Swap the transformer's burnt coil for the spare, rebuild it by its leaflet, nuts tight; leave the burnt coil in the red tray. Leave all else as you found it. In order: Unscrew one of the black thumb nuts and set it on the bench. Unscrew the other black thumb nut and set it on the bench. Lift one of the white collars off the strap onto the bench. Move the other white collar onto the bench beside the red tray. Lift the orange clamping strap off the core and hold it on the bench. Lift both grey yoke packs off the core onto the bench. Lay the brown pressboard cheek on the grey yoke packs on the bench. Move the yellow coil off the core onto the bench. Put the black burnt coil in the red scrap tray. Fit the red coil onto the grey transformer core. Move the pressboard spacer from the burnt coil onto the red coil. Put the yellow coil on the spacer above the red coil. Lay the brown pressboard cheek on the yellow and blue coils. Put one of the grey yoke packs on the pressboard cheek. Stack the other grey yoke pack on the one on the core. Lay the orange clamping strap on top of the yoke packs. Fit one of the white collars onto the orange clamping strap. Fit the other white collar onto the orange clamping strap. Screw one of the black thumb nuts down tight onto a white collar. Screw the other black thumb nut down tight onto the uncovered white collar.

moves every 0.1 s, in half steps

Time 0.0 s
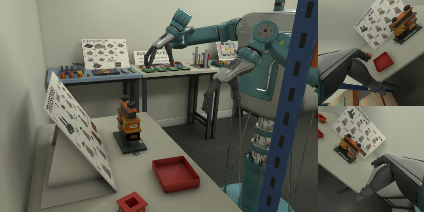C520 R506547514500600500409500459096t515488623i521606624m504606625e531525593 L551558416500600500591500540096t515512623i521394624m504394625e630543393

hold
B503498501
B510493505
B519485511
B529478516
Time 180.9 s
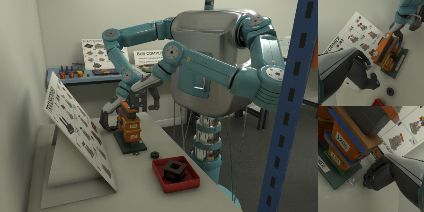C520 R456608483500600500419500442023t515525624i521564625m504563625e447525555 L492574438501600503600499498019t517477606i517429608m506456574e578541403

R500440500e491460508 L516534487500464500500
R500412498t501513497i500492498m501494498e489440510 L516536489500464500500e515516504
R500396500e490434516 L516536489498464500500
R500388500e495434517 L514536488498464500500
R500388500502498500500e497432519 L514536488498462500500
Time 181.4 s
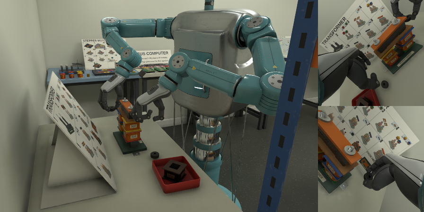C520 R456583482499600500419499442023t515526624i522564625m504563625e445512558 L496583435500600502595499530019t517477606i517429608m506456574e582546405

R504402497502492500500e499440518 L515538490498462500500
R505422495500486500500e501452518 L515538490498464498500
R509450491500476500500 L515538490498464498500
R512474488500468500500 L515536490498464500500
R514488488500464498500 L515536490498464500500
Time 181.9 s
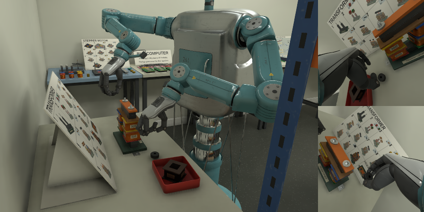C520 R459568481499600500432500427023t515526624i522564625m504563625e445501563 L500593432500600501580500560019t517477606i517429608m506456574e583553409

R514490488500462498500 L513538490498466500500
R514492488500460500500 L509540492498478500500
R514492488500460500500e502488510 L506540497498490500500
R514492486500460500500 L502526500
R514492486500460500500 L500510500
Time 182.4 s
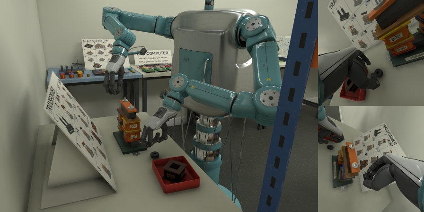C520 R462566477500600500462500407023t515526624i522564625m504563625e445499566 L502601431500600500571501571019t517477606i517429608m506456574e584557413

R514492488500460500500
R514492488500462500500
R516492487500462500500
R516492487500460498500
R516490487500460498500
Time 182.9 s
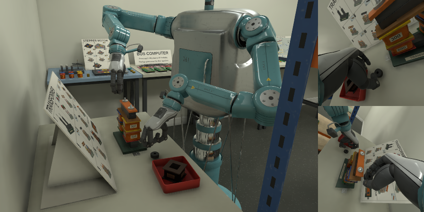C520 R466564474500600500497500400023t515526624i522564625m504563625e446497565 L502601431500600500571501571019t517477606i517429608m506456574e584557413

R514492488500460500500
R514492486500460500500
R514492486500460500500e501500482
R516492487500460500500
R514492488500460500500
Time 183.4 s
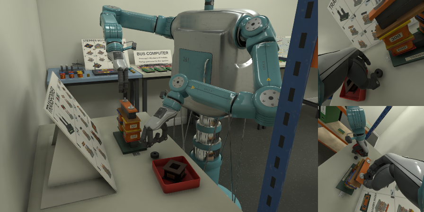C520 R470561470500600500532500405023t515526624i522564625m504563625e446497561 L502601431500600500571501571019t517477606i517429608m506456574e584557413

R514494488500460500500
R515498490500464500500
R509518494500476500500
R504534497
R500528500
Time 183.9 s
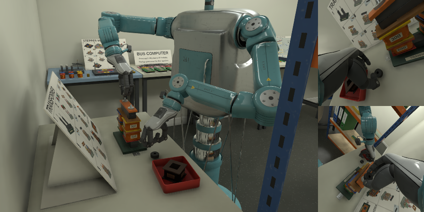C520 R473565468501600500551500414023t515526624i522564625m504563625e445504557 L502601431500600500571501571019t517477606i517429608m506456574e584557413

hold
hold
hold
Rt502513497 Lt500501502i500499502m500500501
Lt501505509i499492511m499499512
Lt501517517i501479517m498486535
